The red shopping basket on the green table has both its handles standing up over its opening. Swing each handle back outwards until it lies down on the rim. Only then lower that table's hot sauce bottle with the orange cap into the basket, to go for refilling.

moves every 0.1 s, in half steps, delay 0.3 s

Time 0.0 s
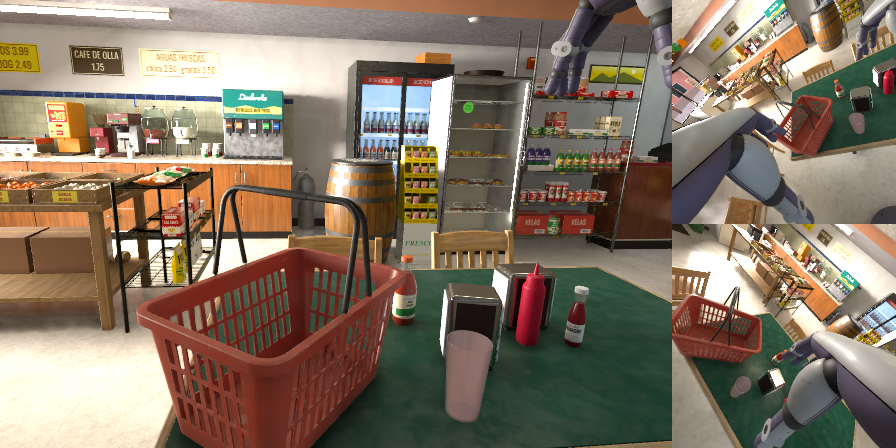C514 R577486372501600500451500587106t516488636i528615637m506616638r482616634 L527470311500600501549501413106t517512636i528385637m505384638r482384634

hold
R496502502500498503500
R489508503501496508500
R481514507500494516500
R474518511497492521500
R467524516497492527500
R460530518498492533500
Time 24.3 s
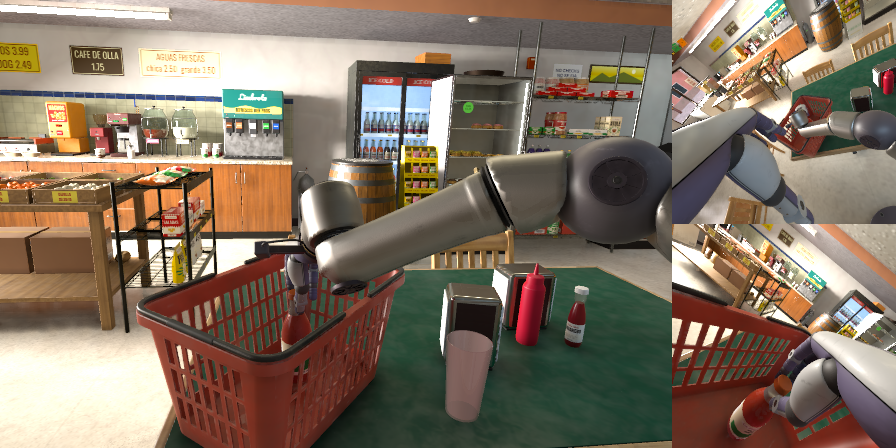C514 R485575417494597522476477594019t516529637i524567638m505561638r488557634 L527470311500600501549501413106t517512636i528385637m505384638r482384634

hold
R500498500
hold
R500500500t506532489i498478491m500490495
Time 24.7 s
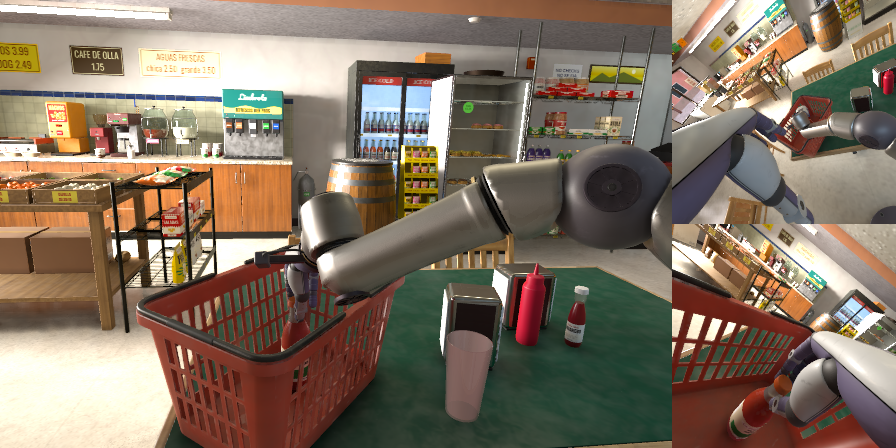C514 R485578417494597522476477594019t516529637i524567638m505561638r488557634 L527470311500600501549501413106t517512636i528385637m506384638r482384634

Rt502512498i499492498m500496499
Rt500499500i500501500m500501500r500501500
Rt500499500i500501500m500501500r500502500
Rt500499499i500502499m500502499r500503500
Rt500498499i500502499m500502499r500503500
Rt500496499i500505499m500507499r499507500
Rt500493500i501509500m500516499r499515500
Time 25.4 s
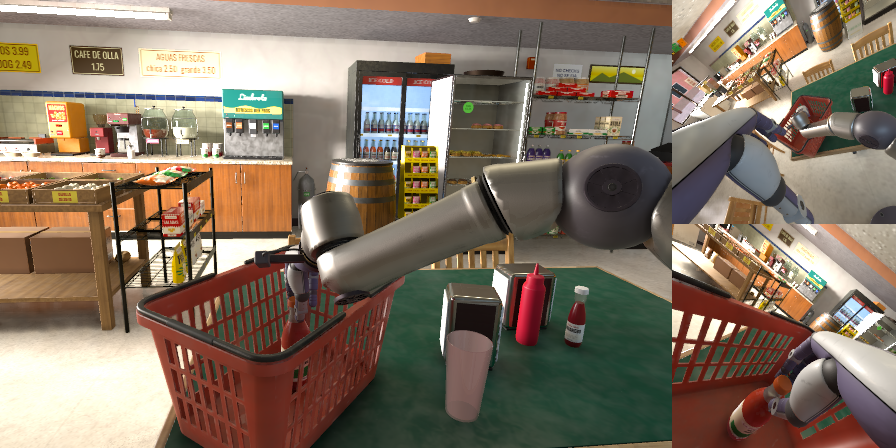C514 R485578417494597522476477594023t516527637i524569639m506563639r488558634 L527470311500600501549501413106t517512636i528385637m506384638r482384634

Rt500497501m500518499r499513499
Rt500500501r499510500
R500498500t501501501i500502500m500504501r499509500
R501484499t501495500i501507500m500504501r499513500
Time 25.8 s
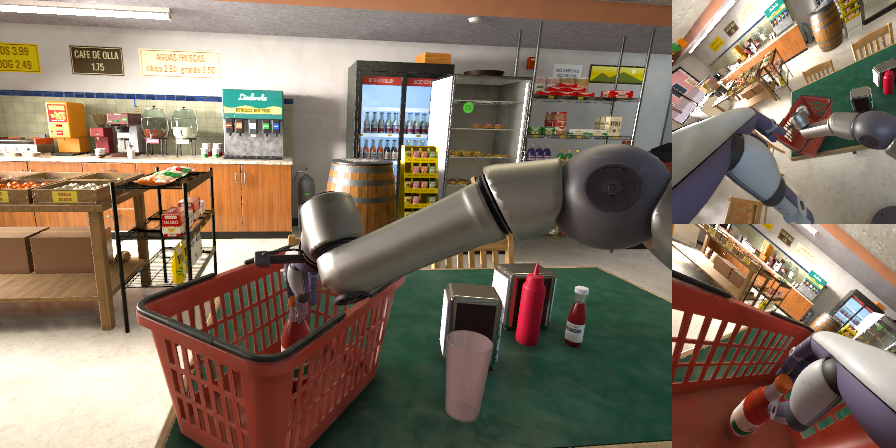C514 R485578417494597522476477594033t516523636i525575638m506571638r487565634 L527470311500600501549501413106t517512636i528385637m506384638r482384634

R501464499t500489500i501512500m500508501r499516500
R504442496t500487500i501514500m500512500r499515500
R509424492r499510500
R516412485
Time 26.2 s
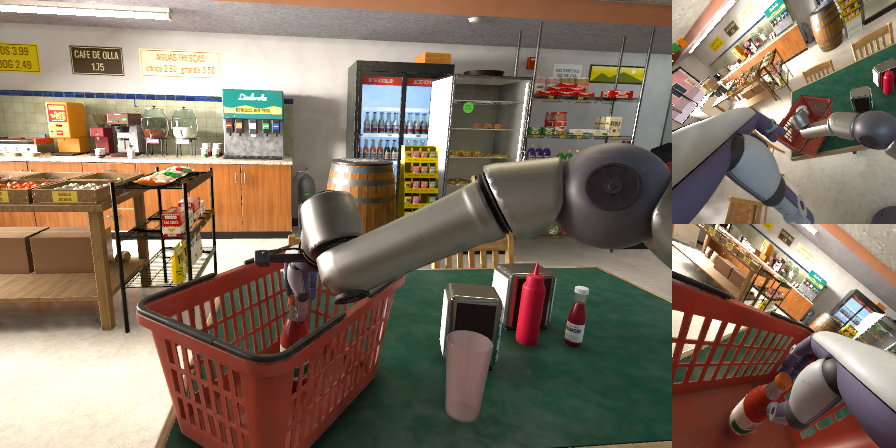C514 R485577417494597522476477594044t517521637i525581638m505583638r486580634 L527470311500600501549501413106t517512636i528385637m506384638r482384634

R524412479
R531422474
R535436470
R530456473
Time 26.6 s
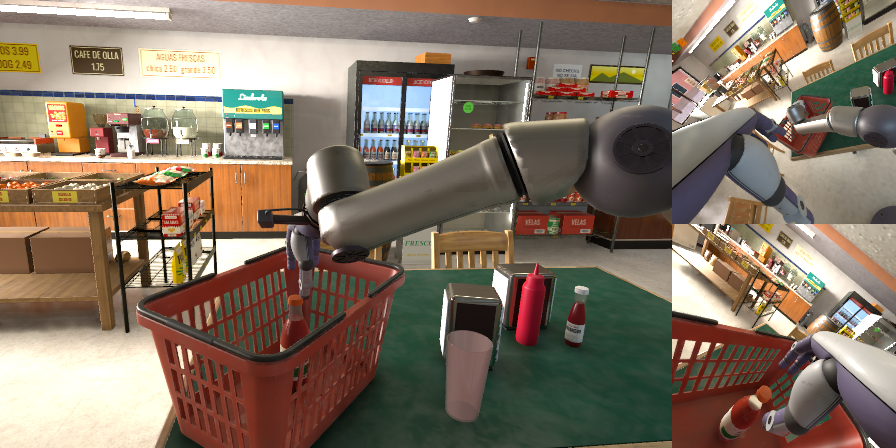C514 R487561415494597522476477594069t516509637i526594638m505595638r484595634 L527470311500600501549501413106t517512636i528385637m506384638r482384634

R522472482
R512488489
hold
hold
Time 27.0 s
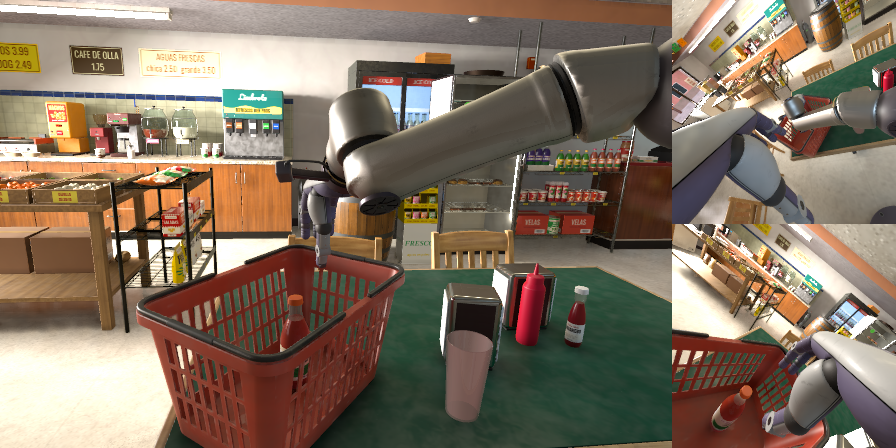C514 R494547409494597522476477594070t516509637i526594638m506595638r484595634 L527470311500600501549501413106t517512636i528385637m505384638r482384634

hold
hold
hold
hold
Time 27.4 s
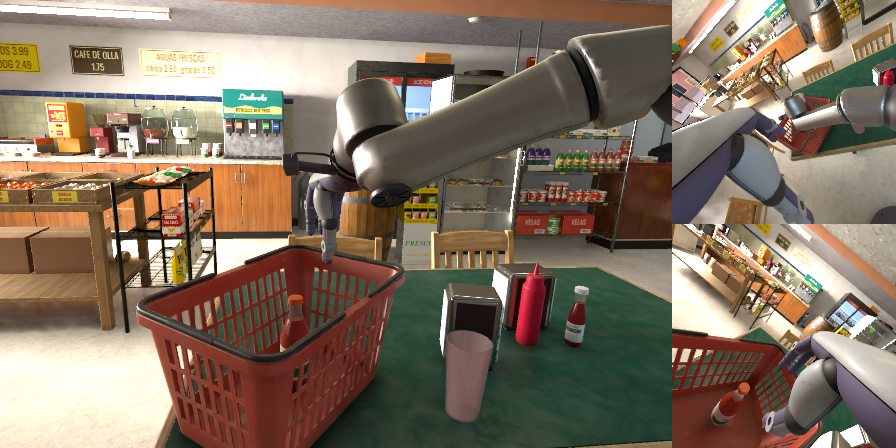C514 R495545408494597522476477594070t516509637i526594638m506595638r484595634 L527470311500600501549501413106t517512636i528385637m505384638r482384634

hold
hold
hold
hold
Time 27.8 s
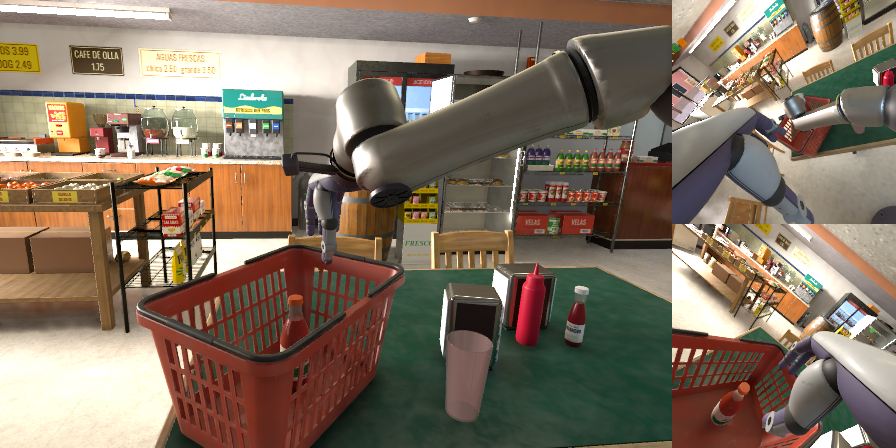C514 R495545408494597522476477594070t516509637i526594638m506595638r484595634 L527470311500600501549501413106t517512636i528385637m506384638r482384634

hold
hold
hold
hold
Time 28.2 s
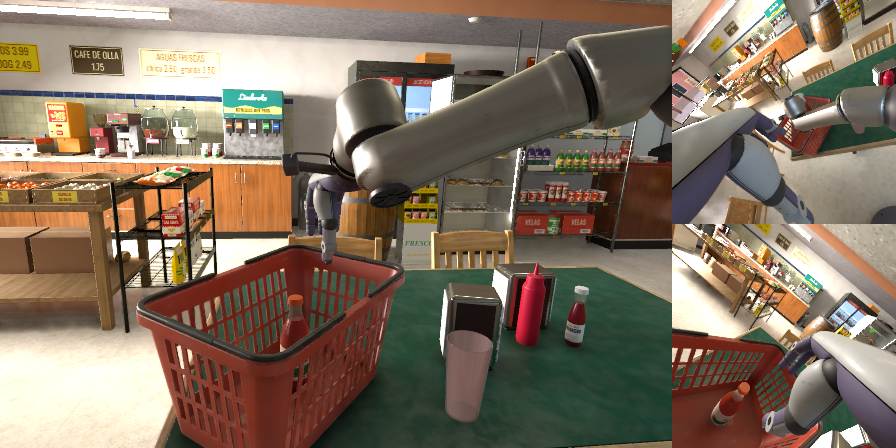C514 R495545408494597522476477594070t516509637i526594638m505595638r484595634 L527470311500600501549501413106t517512636i528385637m505384638r482384634

done
